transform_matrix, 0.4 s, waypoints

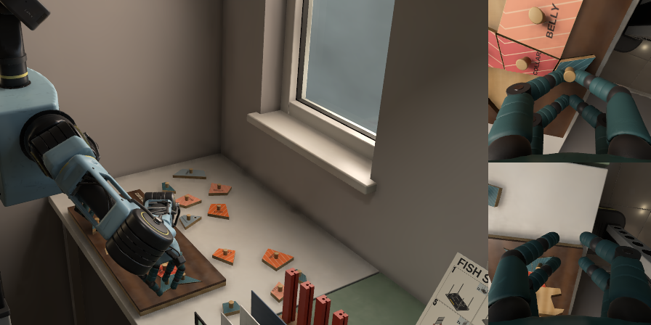R 275 -249 948, 0 0 -100, -99 -12 0, 23, tips 19 -20 131, 19 20 131, -19 20 131, -19 -20 131. L 276 243 878, 0 0 -100, -96 -29 0, 7, tips 19 12 130, 19 -11 131, -19 -6 130, -19 5 130. Base. Camera -232 -1337 1872, 50 74 -44, 84 -55 3
right matrix: 0.124 -0.992 0.003 0.275 -0.992 -0.124 0.003 -0.249 -0.003 -0.003 -1.000 0.948; gripper: 0.023; thumb: 0.019 -0.020 0.131; index: 0.019 0.020 0.131; middle: -0.019 0.020 0.131; ring: -0.019 -0.020 0.131
left matrix: 0.293 -0.956 -0.001 0.276 -0.956 -0.293 0.004 0.243 -0.004 -0.001 -1.000 0.878; gripper: 0.007; thumb: 0.019 0.012 0.130; index: 0.019 -0.011 0.131; middle: -0.019 -0.006 0.130; ring: -0.019 0.005 0.130
base: 0.000 0.000 0.000

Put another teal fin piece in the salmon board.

right matrix: 0.124 -0.992 0.002 0.275 -0.992 -0.124 0.003 -0.249 -0.002 -0.003 -1.000 0.948
left matrix: 0.285 -0.958 0.005 0.277 -0.958 -0.285 -0.001 0.246 0.002 -0.005 -1.000 0.871; gripper: 0.000; thumb: 0.019 0.004 0.127; index: 0.019 0.001 0.125; middle: -0.019 0.005 0.124; ring: -0.019 -0.005 0.124
